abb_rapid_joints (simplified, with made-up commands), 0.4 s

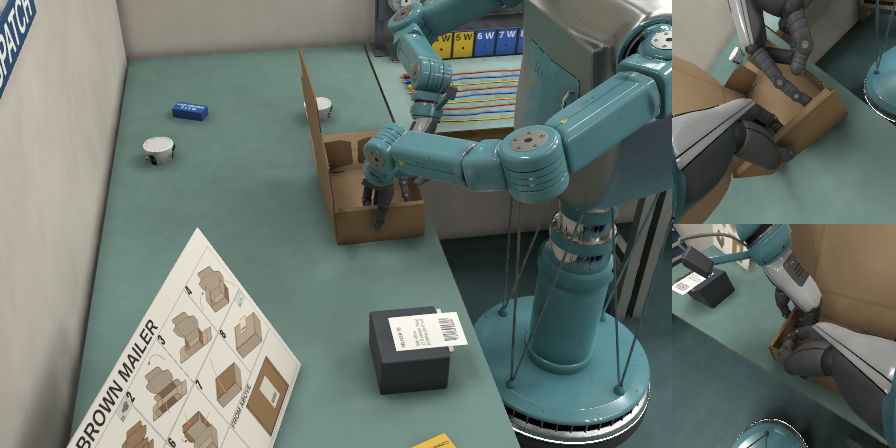R joints 59 35 -78 123 43 -63 100, 375 18 848, -34 59 -73, 92 7 -37, 0, tips 33 78 94, 28 110 121, 6 41 63. L joints 84 24 -96 82 92 -52 -41, 504 46 806, 8 17 -98, 6 98 17, 5, tips 15 -40 123, 21 -59 123, 4 -62 123. Torso joints 270. Base. Camera 915 1273 1753, -21 -78 -59, -96 27 -1
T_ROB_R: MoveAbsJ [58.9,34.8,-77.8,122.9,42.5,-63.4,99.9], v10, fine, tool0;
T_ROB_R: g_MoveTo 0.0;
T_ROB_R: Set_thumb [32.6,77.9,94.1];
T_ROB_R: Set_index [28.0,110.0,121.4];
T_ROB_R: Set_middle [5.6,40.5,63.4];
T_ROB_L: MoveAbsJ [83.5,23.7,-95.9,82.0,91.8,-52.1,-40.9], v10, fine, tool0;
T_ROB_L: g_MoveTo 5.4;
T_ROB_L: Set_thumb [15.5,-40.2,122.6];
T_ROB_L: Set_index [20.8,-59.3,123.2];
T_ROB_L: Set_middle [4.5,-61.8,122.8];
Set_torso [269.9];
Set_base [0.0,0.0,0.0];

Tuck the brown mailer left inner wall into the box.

T_ROB_R: MoveAbsJ [58.4,35.4,-78.5,122.4,41.8,-62.1,99.7], v30, fine, tool0;
T_ROB_R: Set_thumb [33.4,78.1,95.0];
T_ROB_R: Set_index [28.1,110.0,121.3];
T_ROB_R: Set_middle [6.1,39.9,64.1];
T_ROB_L: MoveAbsJ [82.9,23.2,-96.1,81.3,91.8,-51.8,-41.4], v10, fine, tool0;
T_ROB_L: g_MoveTo 0.0;
T_ROB_L: Set_thumb [17.5,-53.2,117.6];
T_ROB_L: Set_index [20.6,-54.8,121.9];
T_ROB_L: Set_middle [4.5,-61.7,122.7];
